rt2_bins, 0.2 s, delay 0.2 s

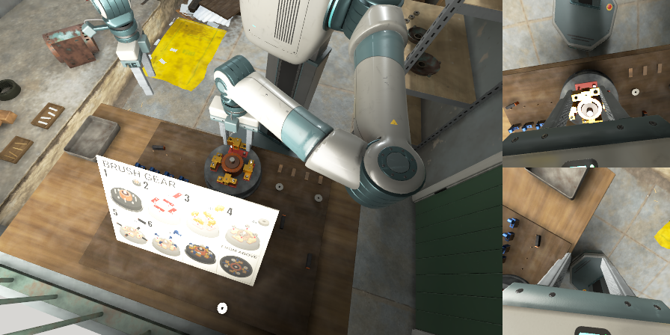R 435 -273 153, 0 0 -100, -76 -65 0, 72. L 435 93 124, 1 0 -100, -32 95 0, 62. Base. Camera 729 333 746, -37 -23 -90, -58 81 3

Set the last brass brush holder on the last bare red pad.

0 128 128 128 128 128 128 112 128 128 128 128 128 128 152 128 128 128
